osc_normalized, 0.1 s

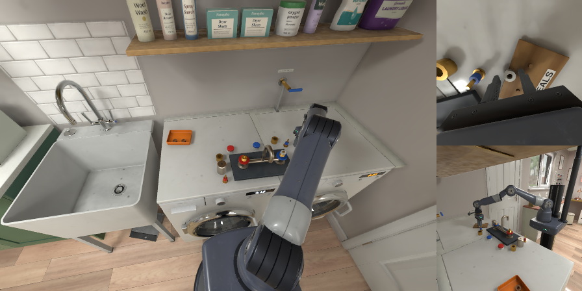R 564 -426 27, 0 0 -100, -5 -100 0, 41. Camera 19 139 722, 66 -11 -75, -17 -99 0

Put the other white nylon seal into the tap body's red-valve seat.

[-0.001, -0.002, -0.008, 0.000, 0.000, 0.000, 0.25]
